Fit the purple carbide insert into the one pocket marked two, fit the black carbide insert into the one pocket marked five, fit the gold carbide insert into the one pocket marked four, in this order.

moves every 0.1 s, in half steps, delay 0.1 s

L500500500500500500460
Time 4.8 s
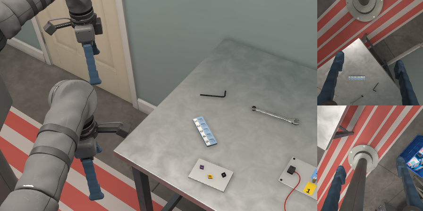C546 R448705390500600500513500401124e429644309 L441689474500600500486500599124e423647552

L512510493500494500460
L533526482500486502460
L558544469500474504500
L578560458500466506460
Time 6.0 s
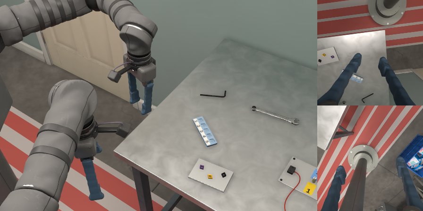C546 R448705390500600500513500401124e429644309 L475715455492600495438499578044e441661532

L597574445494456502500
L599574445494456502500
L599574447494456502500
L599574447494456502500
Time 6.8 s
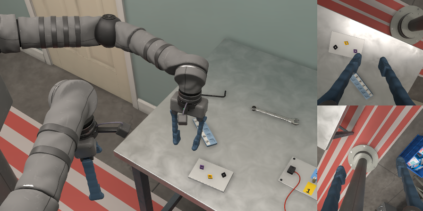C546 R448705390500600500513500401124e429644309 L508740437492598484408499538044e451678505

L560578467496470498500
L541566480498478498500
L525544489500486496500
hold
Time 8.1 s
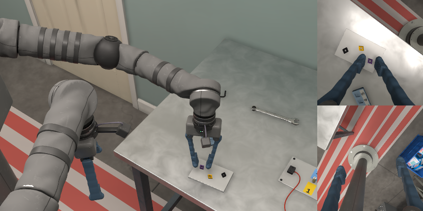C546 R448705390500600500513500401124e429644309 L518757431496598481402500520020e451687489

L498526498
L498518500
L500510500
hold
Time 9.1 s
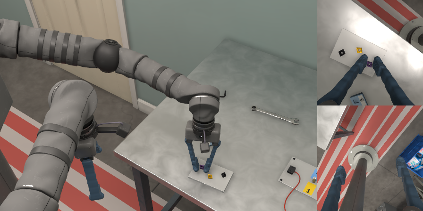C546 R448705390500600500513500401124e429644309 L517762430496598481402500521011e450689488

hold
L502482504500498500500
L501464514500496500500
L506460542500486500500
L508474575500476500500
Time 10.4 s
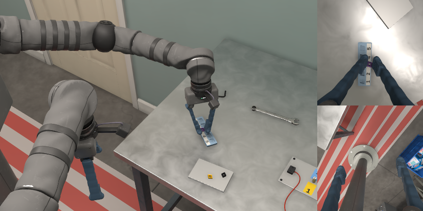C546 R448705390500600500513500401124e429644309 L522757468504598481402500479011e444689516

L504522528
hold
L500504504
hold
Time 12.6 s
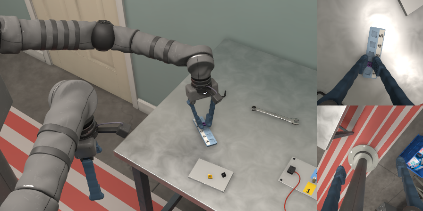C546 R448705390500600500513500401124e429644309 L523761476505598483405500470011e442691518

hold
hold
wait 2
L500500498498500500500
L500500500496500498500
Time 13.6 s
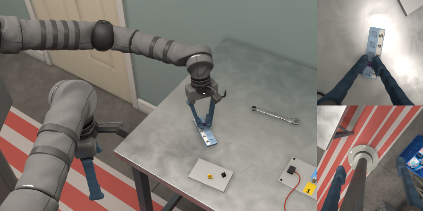C546 R448705390500600500513500401124e429644309 L523762476506598481405500470011e442691519

hold
hold
hold
hold
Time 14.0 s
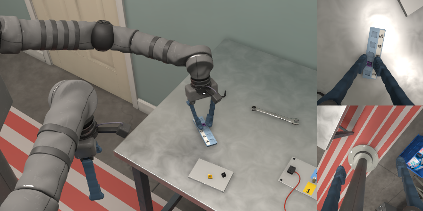C546 R448705390500600500513500401124e429644309 L523762476506598481405500469016e442692519

hold
L502478494498496500500
L505458486498486500503
L510458463496464500500e504500492
L513476441496444498500e503516478
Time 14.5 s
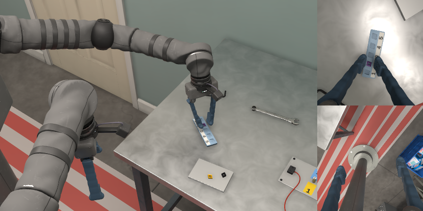C546 R448705390500600500513500401124e429644309 L524758474507598481406500465019e442690519

L516494423494428498500e504530464
L521498419494422496500e506522462
L519498417494422496500e512504463
L519498419496422494500e518486461
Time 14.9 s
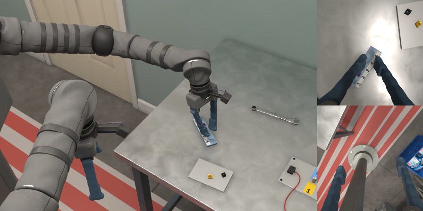C546 R448705390500600500513500401124e429644309 L527756462516597483428500431019e443693515

L519498419496422494500e525474455
L519500419496420492500e527474445
L521500419496420492500e528470431
L520498421498420492500e531462418
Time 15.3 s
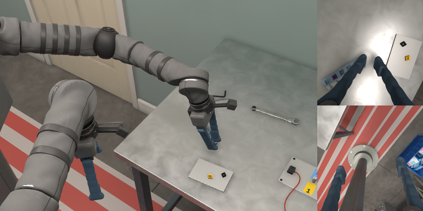C546 R448705390500600500513500401124e429644309 L530756448526596491466500406019e447690507

L518498421498420492500e529454403
L518498423500422492500e526452387
L516498427500426492500e517460377
L516500433502432494500e507468366
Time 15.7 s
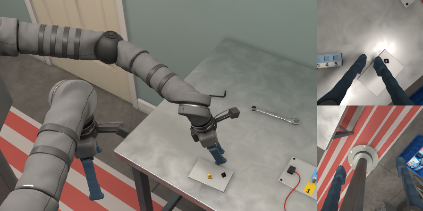C546 R448705390500600500513500401124e429644309 L533756433531595506517500401019e452682486

L517504447500444494500
L516508463502460496500
L511508481500476498500
L505506490
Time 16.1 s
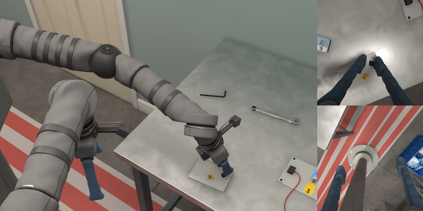C546 R448705390500600500513500401124e429644309 L536757426531594514542500409019e452680470

hold
hold
hold
L495506512500500500493
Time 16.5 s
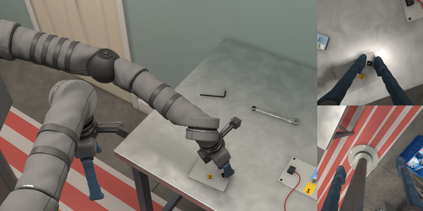C546 R448705390500600500513500401124e429644309 L536757425530594515544500410019e451680466

L493514522
L493518522
L495518514
L498512504
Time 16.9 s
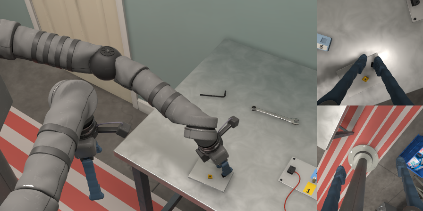C546 R448705390500600500513500401124e429644309 L535759428530594515545500410013e451681470

L496510504
L492504508
L485504511
L481504513
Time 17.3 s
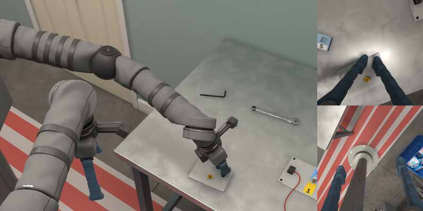C546 R448705390500600500513500401124e429644309 L534760429531594515545500410013e451682471

L481504513
L483500511
L488494507502500502518
L496488500498500508500
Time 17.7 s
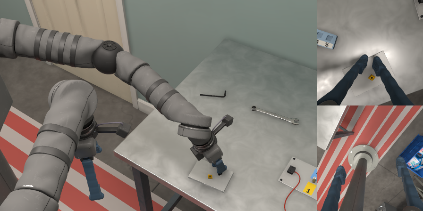C546 R448705390500600500513500401124e429644309 L531760431531594515545499410013e452682477

L505484490493500514500
L509486482491500522500
L509490478489500523500
L505494482491500518500
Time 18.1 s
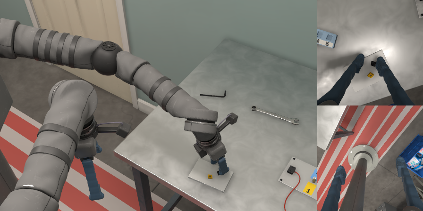C546 R448705390500600500513500401124e429644309 L532758430523597512544500410031e452680474

hold
hold
hold
hold
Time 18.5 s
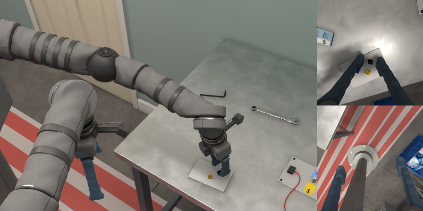C546 R448705390500600500513500401124e429644309 L532757428517598508545500410031e451679465

hold
L502512500500502500489
L502524498
L502530496
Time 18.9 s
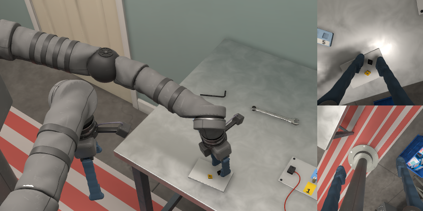C546 R448705390500600500513500401124e429644309 L532758428517598508544500410031e451679465

L500524498
hold
hold
hold
hold
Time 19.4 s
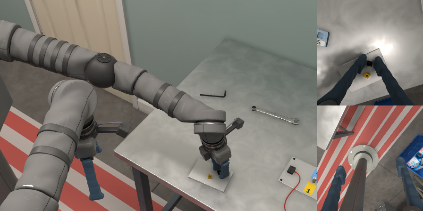C546 R448705390500600500513500401124e429644309 L532761427517598508544500410019e450681461

hold
L502504502500500500490
hold
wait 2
L500504500
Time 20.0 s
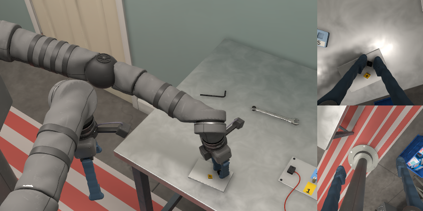C546 R448705390500600500513500401124e429644309 L533762428517598508544500410012e450681461

hold
hold
L500502500500500500497
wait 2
L500482500500502500500
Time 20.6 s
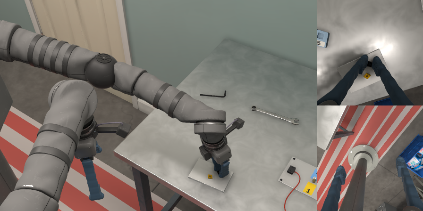C546 R448705390500600500513500401124e429644309 L533762428517598508544500410011e450681461

L500464504500508500500
L499460516500526498500
L496474530500546500500
L494492542500564500500
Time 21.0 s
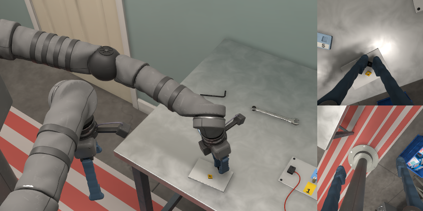C546 R448705390500600500513500401124e429644309 L533757429518598507536500407011e451679467

L495498546500576502500
L495500548500582500500
L495500550500582500500
L493500550498582500500
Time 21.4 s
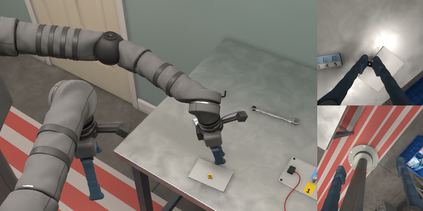C546 R448705390500600500513500401124e429644309 L532756436520598499493501400011e453679484

L493500552498582502500
L493502550500584502500
L493502550500584502500
L493502550500584500500
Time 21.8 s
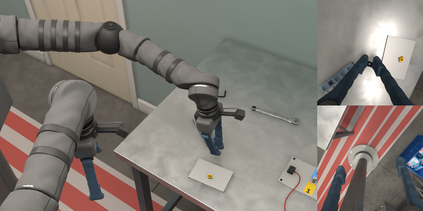C546 R448705390500600500513500401124e429644309 L531756445516598490447500415011e452679497

L493500550500582502500
L493502550500578500500
L493506546500572500500
L494516540500556500500
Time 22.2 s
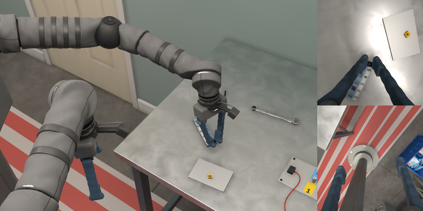C546 R448705390500600500513500401124e429644309 L530757453510598484414500449011e451678502

L496524528500538502500
L497522516500520502500
hold
hold
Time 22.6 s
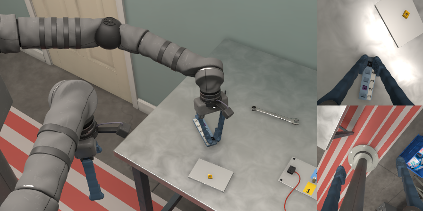C546 R448705390500600500513500401124e429644309 L529760458505598482405499469011e451679503

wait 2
L502506500500500498500
L502510500
L502510500
L500506500
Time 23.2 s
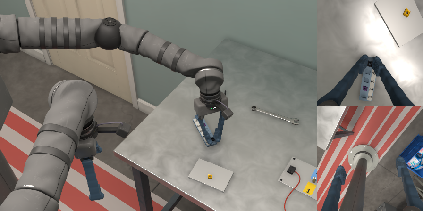C546 R448705390500600500513500401124e429644309 L529761458506598482405500469011e451679503

hold
hold
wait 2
L500500502498500500500
hold
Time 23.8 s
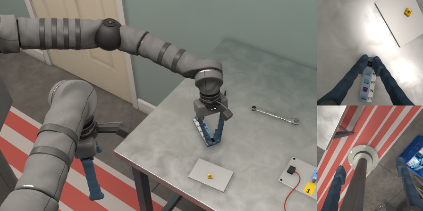C546 R448705390500600500513500401124e429644309 L529762458506598482405500469011e451680503

hold
hold
L500500500500500500505
L500500500
hold
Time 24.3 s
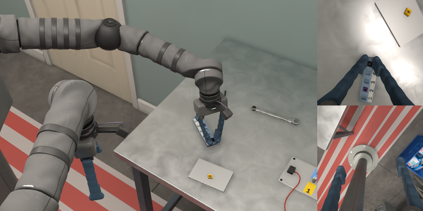C546 R448705390500600500513500401124e429644309 L529762458506598481405500469011e450680504

hold
hold
hold
L499478490500502500500
L495460474500504500503
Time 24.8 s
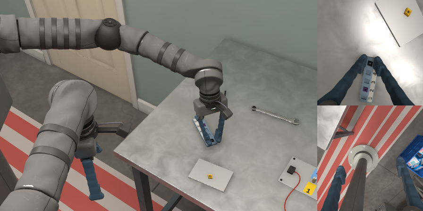C546 R448705390500600500513500401124e429644309 L529762458506598481405500469016e450680504

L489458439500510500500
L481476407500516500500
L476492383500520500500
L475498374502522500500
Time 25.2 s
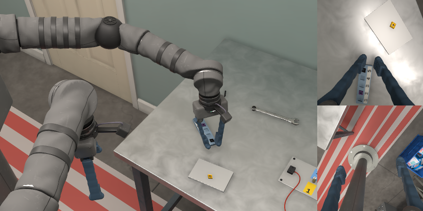C546 R448705390500600500513500401124e429644309 L527756447505598481403500475019e452677501

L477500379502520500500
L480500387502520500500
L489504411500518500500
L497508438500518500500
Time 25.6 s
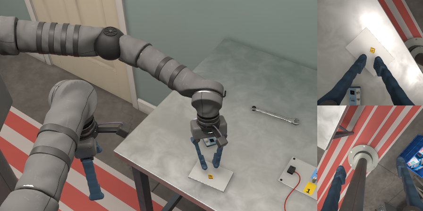C546 R448705390500600500513500401124e429644309 L523756427503598481401500487019e453677487

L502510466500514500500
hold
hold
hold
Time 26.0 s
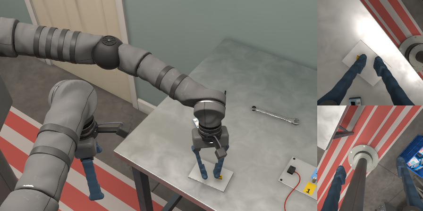C546 R448705390500600500513500401124e429644309 L523757421501598481400500495019e453677477

hold
L504500500500484500505
L510500501500466500500
L514500501500446500500
L518500501500434500500
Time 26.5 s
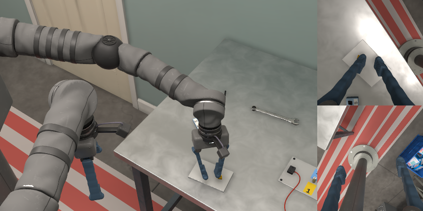C546 R448705390500600500513500401124e429644309 L524757421503598481401500484024e453678478

L520500501500426500500e499510510
L520500501498424500500
L520500501500424500500
L522500503500424498500
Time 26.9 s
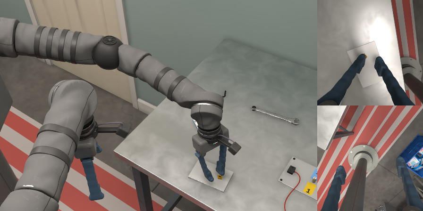C546 R448705390500600500513500401124e429644309 L527757421510598484417500444024e453679479

L520500503500422498500
L520500503500424498500
L518500501500428500500
L516500501500434500500
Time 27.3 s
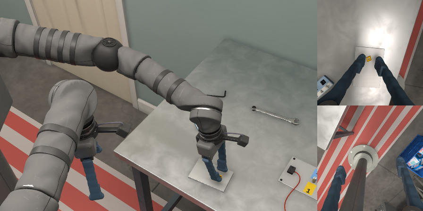C546 R448705390500600500513500401124e429644309 L531757422517598490449500414024e453679477

L512500501500448500500
L510500503500462500500
L506500502500478500500
hold
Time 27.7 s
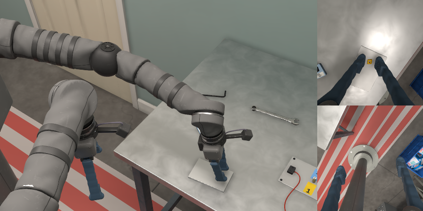C546 R448705390500600500513500401124e429644309 L533757422518598495478500402024e452679470

hold
hold
L500512500502500498495
L500524500
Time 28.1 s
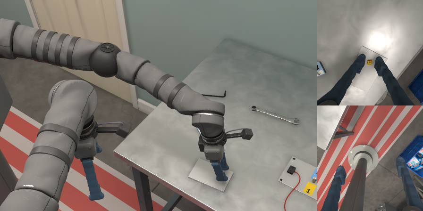C546 R448705390500600500513500401124e429644309 L533757422519598496480500402024e452679470

L500528500
L500524500
hold
hold
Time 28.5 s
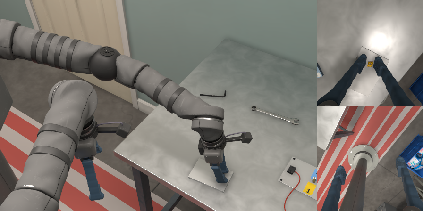C546 R448705390500600500513500401124e429644309 L533761422519598497480501402019e451681469

hold
hold
hold
L500504500500500500491
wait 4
L500502500500500500497
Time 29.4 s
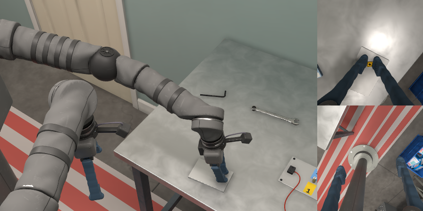C546 R448705390500600500513500401124e429644309 L533762422519598496480500402012e451681468

hold
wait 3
L500482504500498500500
L499466512
L498462540500492500500
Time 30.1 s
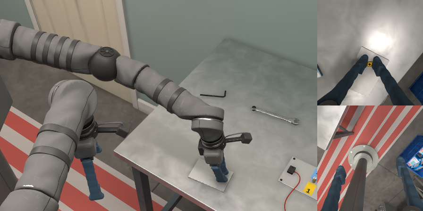C546 R448705390500600500513500401124e429644309 L533761423519598497480500402011e452680470

L492474572500484500500
L490490604500478502500
L487496621498474502500
L487502629498472502500
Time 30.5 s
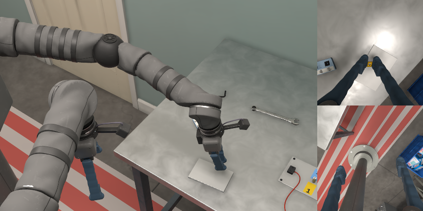C546 R448705390500600500513500401124e429644309 L532756432520598498487501401011e453678483

L487502631500472500500
L487506625500474500500
L488508615500474502500
L491518588500478502500e481514559
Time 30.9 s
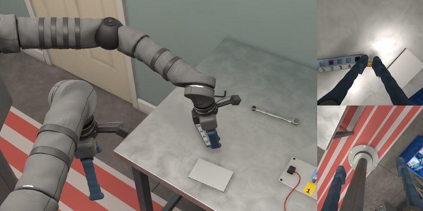C546 R448705390500600500513500401124e429644309 L530757454520598501503500400011e451677503

L493524556500484502500
L497522526500490500500
L499512512
hold
